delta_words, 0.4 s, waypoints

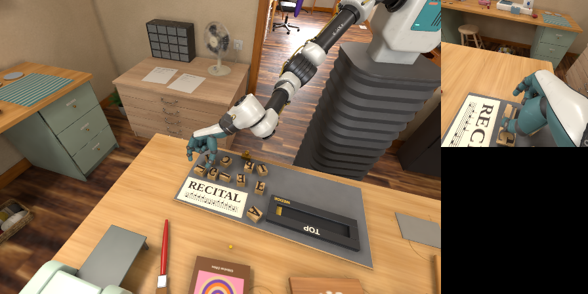R -57 493 434, -22 88 -42, -89 0 46, 31, tips 15 15 124, 15 78 125, 6 44 74, -10 40 67, -21 39 60. Base. Camera 559, 2 70 71, 100 -2 0

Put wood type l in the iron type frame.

R left 1 down 11 cw 1 close 26t501516498i501486498m500500499r500500498l500500499 B500500500
